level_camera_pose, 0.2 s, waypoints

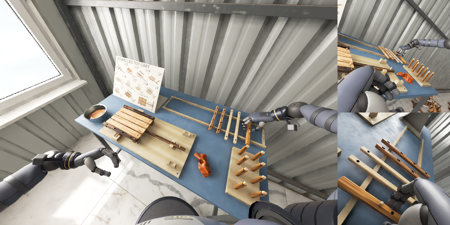R 479 550 392, 0 100 0, -87 0 49, 28, tips 15 25 125, 24 68 125, 7 68 125, -10 40 66, -22 39 59. L -222 466 141, 80 33 -51, -57 16 -80, 20, tips 15 -29 124, 21 -64 126, 4 -64 125, -12 -65 122, -28 -67 110. Base. Camera 580, 0 73 69, 100 0 0
R620638348500600500413500549028t500500500i500500500m500500500r500500500l500500500 L445616285580533449443516420020t500500500i500500500m500500500r500500500l500500500 B500500500

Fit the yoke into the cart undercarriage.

R620637348500600500413500549021t500505499i500496500m500496500 Lt500501501
